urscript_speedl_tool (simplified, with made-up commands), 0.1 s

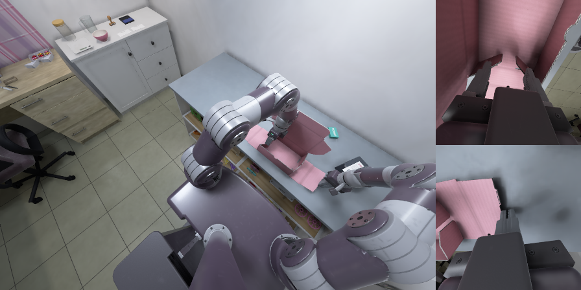R 543 766 157, -10 99 8, 70 13 -71, 3. L 304 721 400, 1 100 1, -71 1 -71, 63. Base. Camera 794, 0 89 45, 100 0 0

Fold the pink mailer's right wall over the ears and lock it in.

right: speedl(in_tool([0.000, -0.071, -0.050, 0.71, -0.01, 0.01]), a=5)
right: rq_move(236)
left: speedl(in_tool([0.000, 0.000, 0.000, 0.00, 0.00, 0.00]), a=5)
left: rq_move(81)
set_base([0.000, 0.000, 0.00])
